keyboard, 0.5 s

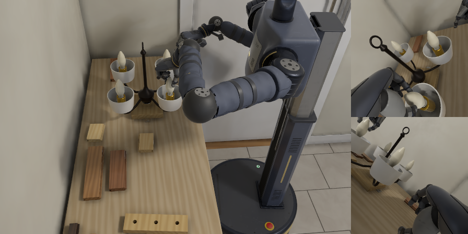R 32 932 1418, -48 85 -23, -77 -53 -36, 32, tips 15 14 124, 15 79 126, 6 44 74, -10 40 66, -21 39 60. L -20 830 1068, 1 100 0, 77 -1 -64, 14, tips 11 -26 124, 16 -64 126, 7 -45 70, -10 -42 61, -21 -41 56. Base. Camera 1894, 0 69 72, 100 0 0

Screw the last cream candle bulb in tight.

L> x14 thumb -3 -5 1 index 4 4 0
